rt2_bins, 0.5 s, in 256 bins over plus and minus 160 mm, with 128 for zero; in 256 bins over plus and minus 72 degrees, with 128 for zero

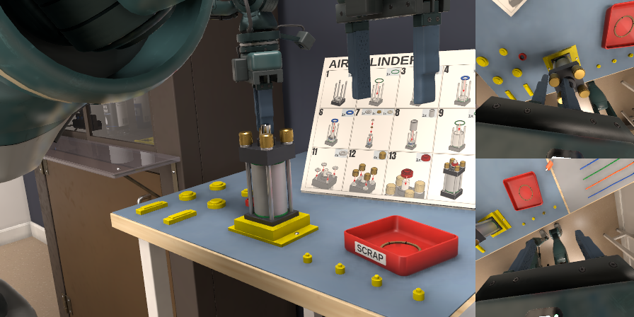R 361 -247 251, 1 0 -100, -23 -97 0, 78. L 471 53 175, 0 0 -100, -56 -83 0, 26. Base. Camera -113 -530 310, 65 73 -22, 73 -68 -8

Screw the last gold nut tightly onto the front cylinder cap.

0 128 128 128 128 128 128 75 127 127 154 128 129 220 195 128 128 128
